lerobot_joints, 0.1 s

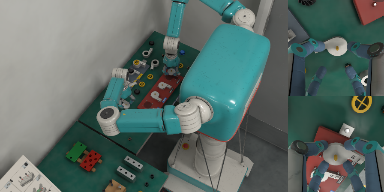R joints 100 37 -118 121 80 -47 -53, 325 -133 849, -1 0 -100, -91 41 1, 38, tips 0 -26 123, 26 0 122, 0 26 122, -26 0 123. L joints 70 40 -79 96 -104 78 -97, 448 146 845, 1 0 -100, -98 -22 -1, 52, tips 0 32 123, 32 0 123, 0 -33 124, -32 0 123. Torso joints 468. Base. Camera -232 948 2415, 32 -46 -83, -86 -50 -6
{"right_j1.pos": 99.7, "right_j2.pos": 37.1, "right_j3.pos": -118.3, "right_j4.pos": 121.1, "right_j5.pos": 79.8, "right_j6.pos": -47.2, "right_j7.pos": -52.6, "right_grip.pos": 30, "right_thumb_x.pos": 0.0, "right_thumb_y.pos": -25.7, "right_thumb_z.pos": 122.7, "right_index_x.pos": 26.2, "right_index_y.pos": 0.0, "right_index_z.pos": 122.5, "right_middle_x.pos": 0.0, "right_middle_y.pos": 25.9, "right_middle_z.pos": 122.5, "right_ring_x.pos": -26.4, "right_ring_y.pos": 0.0, "right_ring_z.pos": 122.6, "left_j1.pos": 69.8, "left_j2.pos": 40.1, "left_j3.pos": -79.2, "left_j4.pos": 95.6, "left_j5.pos": -103.8, "left_j6.pos": 77.8, "left_j7.pos": -97.2, "left_grip.pos": 41, "left_thumb_x.pos": 0.0, "left_thumb_y.pos": 32.1, "left_thumb_z.pos": 122.8, "left_index_x.pos": 32.1, "left_index_y.pos": 0.0, "left_index_z.pos": 123.3, "left_middle_x.pos": 0.0, "left_middle_y.pos": -32.8, "left_middle_z.pos": 123.5, "left_ring_x.pos": -32.3, "left_ring_y.pos": 0.0, "left_ring_z.pos": 123.5, "t1.pos": 467.5, "forward.pos": 0.0, "left.pos": 0.0, "turn_left.pos": 0.0}

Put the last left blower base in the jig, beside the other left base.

{"right_j1.pos": 100.0, "right_j2.pos": 34.6, "right_j3.pos": -117.5, "right_j4.pos": 119.1, "right_j5.pos": 80.7, "right_j6.pos": -47.0, "right_j7.pos": -59.0, "right_grip.pos": 28, "right_thumb_x.pos": 0.0, "right_thumb_y.pos": -24.4, "right_thumb_z.pos": 122.3, "right_index_x.pos": 24.3, "right_index_y.pos": 0.0, "right_index_z.pos": 122.1, "right_middle_x.pos": 0.0, "right_middle_y.pos": 24.2, "right_middle_z.pos": 122.1, "right_ring_x.pos": -25.3, "right_ring_y.pos": 0.0, "right_ring_z.pos": 121.9, "left_j1.pos": 69.8, "left_j2.pos": 40.1, "left_j3.pos": -79.2, "left_j4.pos": 95.8, "left_j5.pos": -103.8, "left_j6.pos": 77.9, "left_j7.pos": -97.0, "left_grip.pos": 41, "left_thumb_x.pos": 0.0, "left_thumb_y.pos": 32.2, "left_thumb_z.pos": 122.8, "left_index_x.pos": 31.9, "left_index_y.pos": 0.0, "left_index_z.pos": 123.3, "left_middle_x.pos": 0.0, "left_middle_y.pos": -32.7, "left_middle_z.pos": 123.6, "left_ring_x.pos": -32.1, "left_ring_y.pos": 0.0, "left_ring_z.pos": 123.5, "t1.pos": 467.5, "forward.pos": 0.0, "left.pos": 0.0, "turn_left.pos": 0.0}
